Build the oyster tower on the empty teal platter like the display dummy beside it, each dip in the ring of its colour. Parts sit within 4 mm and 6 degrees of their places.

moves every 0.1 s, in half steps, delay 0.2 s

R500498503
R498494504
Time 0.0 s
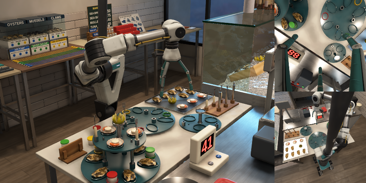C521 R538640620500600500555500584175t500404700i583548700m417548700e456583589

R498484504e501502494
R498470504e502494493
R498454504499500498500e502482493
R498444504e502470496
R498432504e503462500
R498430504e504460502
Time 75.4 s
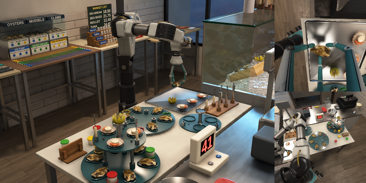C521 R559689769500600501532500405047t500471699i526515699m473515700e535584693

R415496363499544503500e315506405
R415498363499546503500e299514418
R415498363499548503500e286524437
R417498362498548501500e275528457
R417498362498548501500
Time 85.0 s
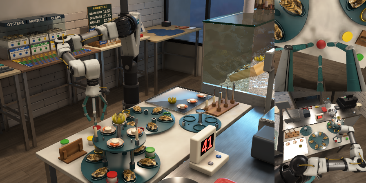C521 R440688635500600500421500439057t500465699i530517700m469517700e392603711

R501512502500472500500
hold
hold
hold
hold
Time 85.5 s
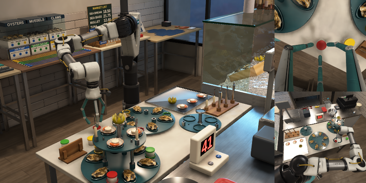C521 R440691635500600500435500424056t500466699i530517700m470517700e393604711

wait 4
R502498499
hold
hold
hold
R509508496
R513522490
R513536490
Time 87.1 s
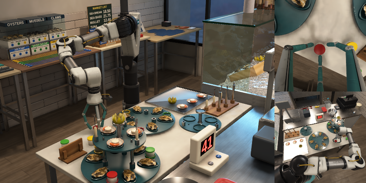C521 R441698633500600500435500424056t500466699i530517700m470517700e395605708

hold
hold
Rt500502500i497499500m503499500
Rt500508500i492496500m508496500
Rt500512500i490494500m511494500
Rt500502500i497498499m503498499
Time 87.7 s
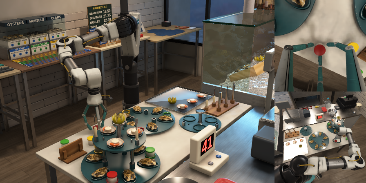C521 R442699633500600500435500424054t500466699i529517700m471517700e395606708

Rt500504499i493496498m507496498
Rm507495498
Rt500506499
Rt500504499i496498499m505497498
R501494502t500503499
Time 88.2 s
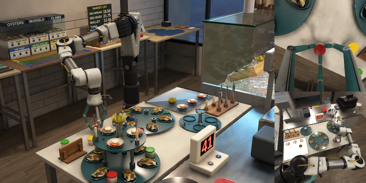C521 R442699633500600500435500424037t500474699i520512699m479513699e395606708

R503480501500498500500e506504493
R507460501m505497499e504498494
R531440502500494500500e510490483
R561430501501490502500e519480468
R599440498501486502500t500504500i495497499m506496499e537484448
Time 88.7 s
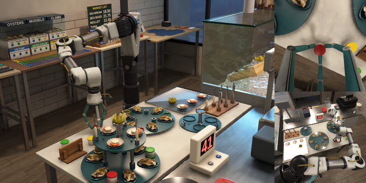C521 R442697633500600500436500424037t500474699i520512699m479513699e395605708

R627456497500484500500t500505499m507496498e551484434
R642476498500482500500e566492423
R648488497500480500500i494497498e575492419
R651494498500480500500t500504499e585494417
R648498497500482500500e592490419
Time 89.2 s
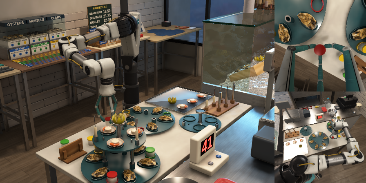C521 R461686632500600500443500418036t500475699i521512699m479513699e401602699

R638504499500484500500e589490428
R620512498499486498500
R587522501499490498500
R550528501499492498500
R523522503
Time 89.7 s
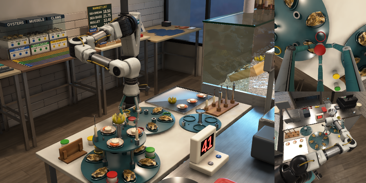C521 R491687631500600500454500411036t500475699i520512699m479513699e419600683

Rt500503500i496498499m504496499
hold
Rt500503499
Ri496499499m505497499
hold
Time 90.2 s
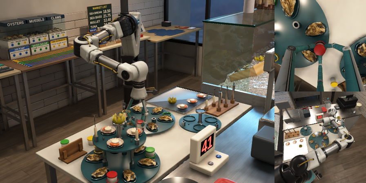C521 R498691631500600500458500409037t500474700i520512699m478512699e425598679

hold
hold
hold
R495496504
hold
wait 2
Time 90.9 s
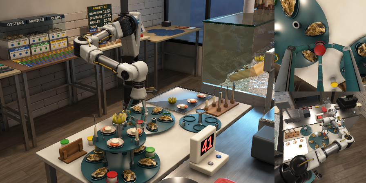C521 R498691631500600500458500409037t500474699i520512699m478512700e424598680

hold
R500506504i497497499m506497498
R499514503
R499522503
R499520503
R499514503
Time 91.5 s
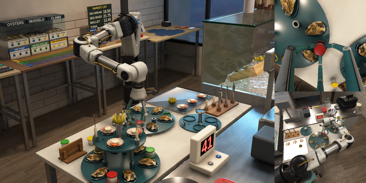C521 R498693631500600500458500409037t500474699i521511699m479513699e424598680

Rt500504500i494498499
Rt500505499m506496498
hold
hold
R500496504t500502499i497499499m503498499
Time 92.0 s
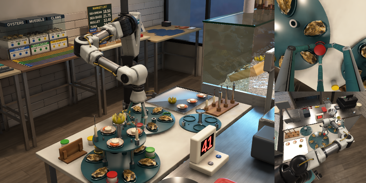C521 R497696631500600500458500409036t500474699i521511699m479513699e425598679

R500494504t500500501i500499500m500500501
R499492503t500499500i501500500m499500500
R499490503t500498500i501501500m499501500
R499476503t500498500i502501500m498501500
R499458503t500497500i502502500m498501500e498502501
R491426499t500494500i507504500m494503500e490506506
R475400493i506504500m494503500e479506513
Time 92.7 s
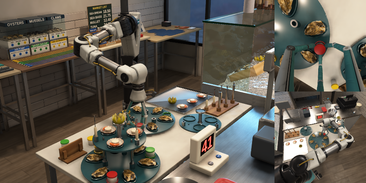C521 R497694631500600500458500409042t500471700i523513699m477514700e425598679

R443394478e466508523
R408406467e459506528
R380430455e457506531
R365454445e460502529
R357474442e466504527
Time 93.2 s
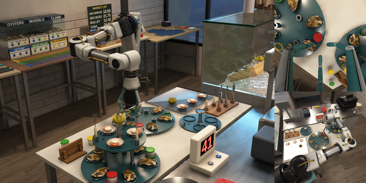C521 R487675627501600500458500409055t500466699i529517699m471517700e418599684

R355486443499500503500e472502522
R355494443e479502517
R357502442e489500509
R362520444e498502501
R373542449e507506495
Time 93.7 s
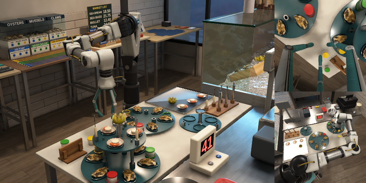C521 R457671614501600500458501409055t500466699i529517699m471517700e410600690

R410574466e513518490
R449596482e518532491
R482592494
R496572502
R502540504
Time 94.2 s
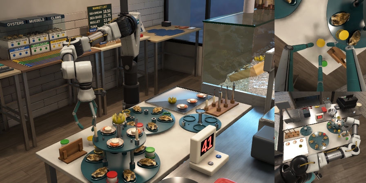C521 R436684605500600500458501409055t500466699i529517699m471517700e409603691

hold
hold
hold
hold
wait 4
R503498503
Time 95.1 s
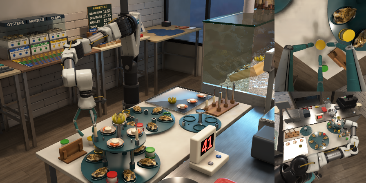C521 R436691605500600500458500409055t500466699i529517699m471517700e410606691

R506498504
hold
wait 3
R510506502500528500500
R516516502500550500500
R518534501500550500500e525520483
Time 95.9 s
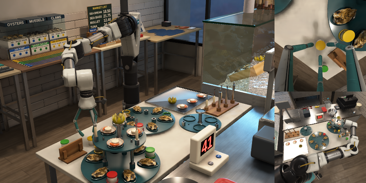C521 R436692605500600500458500409055t500466699i529517699m471517700e410606691

R512544502500532500500e526526485
R505536502
hold
hold
hold
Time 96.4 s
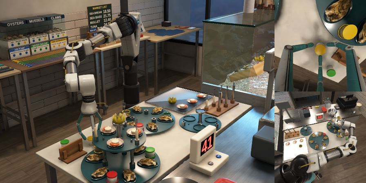C521 R439698604500600500435500424055t500466699i529517699m471517700e412608690

hold
Rt500505500i495497500m505497500
Rt500511500i490495500m510494500
Rt500507500i495497500m505497500
Rt500505499i494497499m506496499
Rt500504499i494497498m506496498
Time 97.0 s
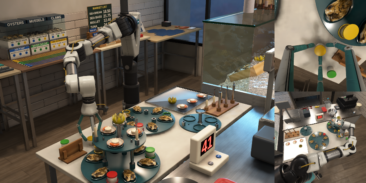C521 R439699604500600500435500424044t500472699i524514699m476514700e412609690

Rt500505499i494496499m507496498
hold
Ri495497499
R502486504
R502468504i494497498
R505444511
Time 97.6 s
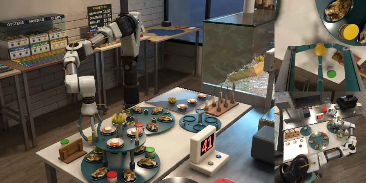C521 R439699604500600500435500424036t500476699i521512699m479513699e412609690

R510420524500498500500
R524420553500496500500m507496498e469484524
R542440591500492500500e453494543
R556468620500490500500e449508554
R563486636502488499500e451506555
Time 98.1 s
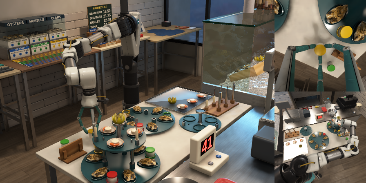C521 R440688607500600500436500423036t500476699i521512699m479513699e408604693

R564494640502488499500e459510552
R567498641502488499500e465510547
R567498641502488499500e470508543
R567498641502488499500e475508539
R566498639502488499500e479504533
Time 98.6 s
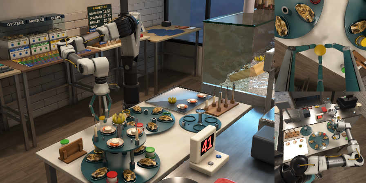C521 R452685634500600499443499418036t500476699i521512699m479513699e397606706

R566498639502488499500e485504526
R566498639502488499500e489504520
R566498639502488499500e496504510
R564504634502488499500e501504502
R557514623502490499500e507508495
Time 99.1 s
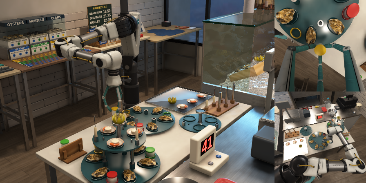C521 R466685663500600499450499413036t500476699i521512699m479513699e391606713

R547526598502492499500e508514492
R531534565502494499500e508502488
R518532534e507492486
R508520514502498499500e504488490
hold
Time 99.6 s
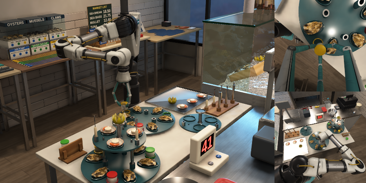C521 R477689687500600499456499410036t500476699i521512699m479513699e392607713

hold
hold
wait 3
Rt500505499i494496499m506495499
hold
hold
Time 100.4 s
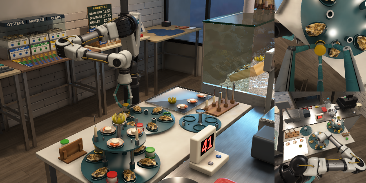C521 R478691689500600500457500410036t500476699i521512699m479513699e392606712

R501498502
hold
hold
R503506501
R504514500
R504522500
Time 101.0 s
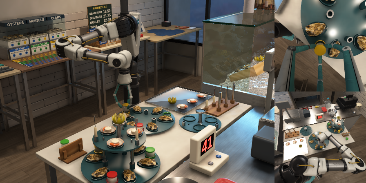C521 R478691689500600500457500410036t500476699i521512700m478512700e392606712

R505522502
R503514501
R501506502i495496498m507497498
R501500502
hold
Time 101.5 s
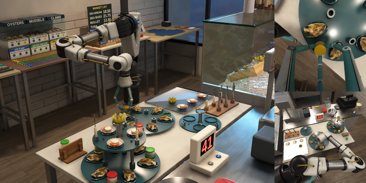C521 R478696688500600500457500410036t500476699i521512700m478512700e393606711

hold
Rt500502499i497498499m503498499
R501494502t500499500i499500500m499500500
Ri501501500
R501490502t500499500m499501500
R503478501t500498500i502501500m498501500e499502503
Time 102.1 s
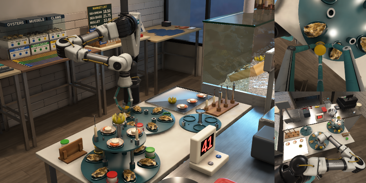C521 R478696688500600500457500410037t500475699i522512699m478513700e393606711

R499460498t500497500i502501500m498502500e497502508
R483442479500504500500t500493500i507504500m493504500e490492517
R462434455500508500500e480488530
R436448423500512500500e478486535
R417470398500516500500t500499500i501501500e480492534
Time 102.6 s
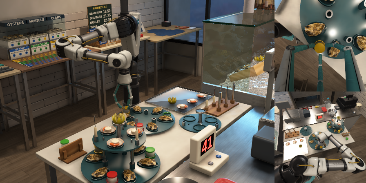C521 R477690687500600500457500410047t500470699i526514700m474515700e392606712

R404488384500518500500e487494525
R398496380500520500500e492498516
R398498378498520501500e499498503
R398498378498522501500e505502491
R399498377499522503500e511498478
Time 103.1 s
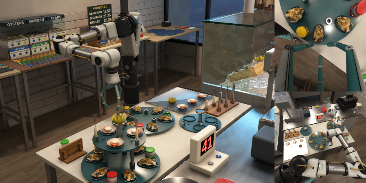C521 R460684666501600501447501415056t500466699i530517700m470518700e388603719

R400498379499522503500e519502466
R400498379499522503500e524500458
R400496379496522502500e530502451
R400496379496522502500e536500442
R400496379496522502500e545498432
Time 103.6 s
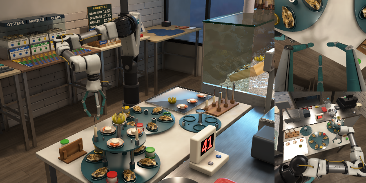C521 R438684640500600501434501425056t500466699i530517700m470518700e390603715

R400498379498520501500e558498420
R403500380498520501500e571496410
R411512390499518503500e587506406
R423524402497516503500
R445534430497512503500
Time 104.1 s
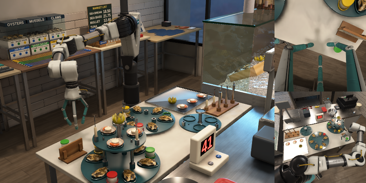C521 R417684614501600501423502436056t500466699i530517700m470518700e399603702

R465536458
R484526483497504503500
hold
R502502504
hold
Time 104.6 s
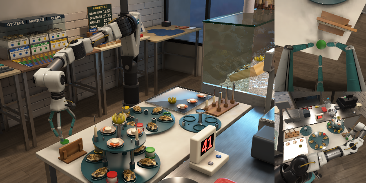C521 R404691598501600501418501443056t500466699i530517700m470518700e413605688

hold
hold
hold
R513506501500526500500
R523516497500550500500
R523534497500550500500
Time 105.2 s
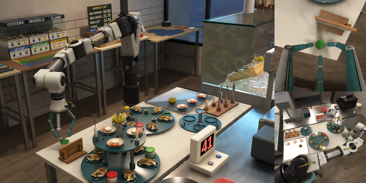C521 R404692598500600500418500443056t500466699i530517700m470518700e413605688

R515542500500532500500
R507534506
hold
hold
hold
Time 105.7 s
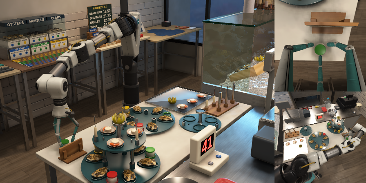C521 R407698597500600500406500466056t500466699i530517700m470518700e417608686

hold
Rt500505500i495497500m505497500
Rt500511500i490494500m510494500
Rt500511500i490494500m510494500
Rt500504499i494497498m506496498
Rt500503499i494497498m506496498
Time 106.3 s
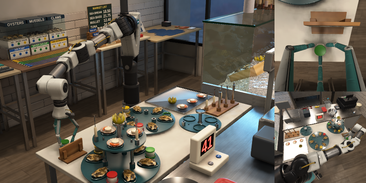C521 R407699597500600500406500466044t500472699i525514700m475515700e418608686

hold
Rt500504499i495498499
Ri496498499m506497498
R503486507
R503466507
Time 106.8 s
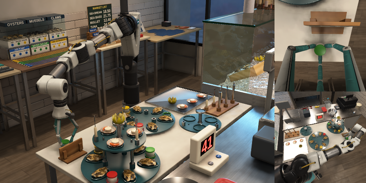C521 R407699597500600500406500466036t500475699i521512699m478513699e418608686

R509436511500502500500
R523408519500504500500
R552408537500508500500e458470528
R589434558500514500500
R620464576500518500500
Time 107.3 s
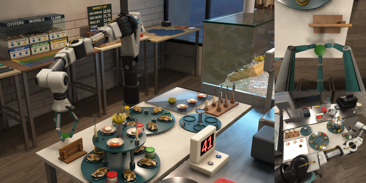C521 R408689598500600500405500467036t500476699i521512699m478513699e414604688

R635484585500520500500
R642494588500522500500e477510527
R642498588502522499500e491518515
R642498588501524497500
R642498586501524497500
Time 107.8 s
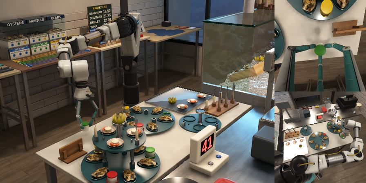C521 R433683613499600499402499480036t500476699i521512699m478513699e402602698

R642498586501526497500e515510485
R640498587502526499500e521508478
R640498587502526499500e529508471
R640496587502526499500e537506463
R640496587502526499500e544500456
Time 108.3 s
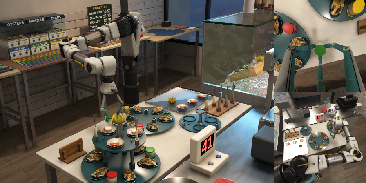C521 R463683631499600499400499498036t500476699i521512699m478513699e402604699

R640496587502526499500e553500450
R639498585501524497500
R639498585501524497500i495497499m505496499
R639498585501524497500
R640498587500524500500e597476432
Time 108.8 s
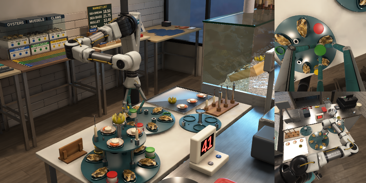C521 R492683649500600500401500517036t500476699i521512699m478513699e411604690

R638498588500524500500
R640498587500524500500
R632506584501522497500
R621520578501520497500
R595534562501516497500
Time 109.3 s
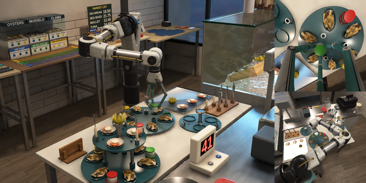C521 R522683667499600499406499534036t500476699i521512699m478512699e432597676

R563542541501512497500
R529538523
R508522510
R500508504
hold
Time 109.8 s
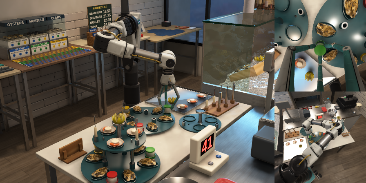C521 R538691677500600500409500542036t500476699i521512699m478512699e454590668

R500498504500500500500
hold
hold
hold
hold
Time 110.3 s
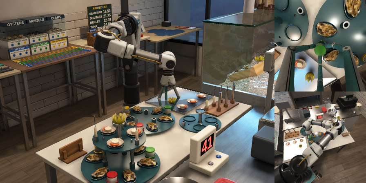C521 R539692677500600500410500543036t500476699i521512699m478512699e455590668

hold
R497496503
R495496504
hold
R497496503
hold
R499496503
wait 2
R496504500
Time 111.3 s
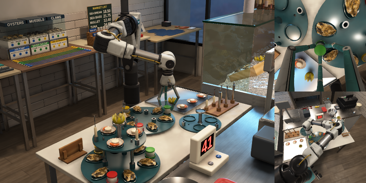C521 R538691678500600500410500543036t500476699i521512699m478512699e454590668

R495512498
R493520499
R496520502
R499514503
hold
hold
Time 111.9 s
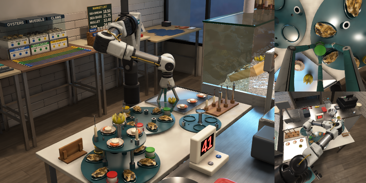C521 R537695677500600500409500543036t500476699i521512699m478512699e454591668

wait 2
Rt500502499i498499499m503498499
R499494503t500499500i500500501m500500501
R499492503i501500500m499501500
R499488503t500498500i501501500m499501500
R497474503t500498500i502501499m498501499
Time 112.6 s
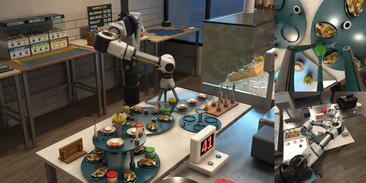C521 R538696677500600500410500543038t500475699i522512699m478513700e455591668

R499454503t500497500i502502500m498501500
R504418505500502500500t500494500i506503500m495503500
R514386507500506500500i505503500
R539366510498510501500
R566362512498512501500t500499501i501501500
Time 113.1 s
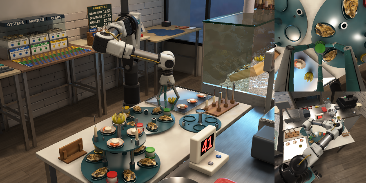C521 R538689677500600500410500543047t500470699i525514699m474515700e452591668

R600380517501512502500
R626404522501512502500e621448489
R644434525500512500500e644444497
R655456525500514500500
R660474527500514500500
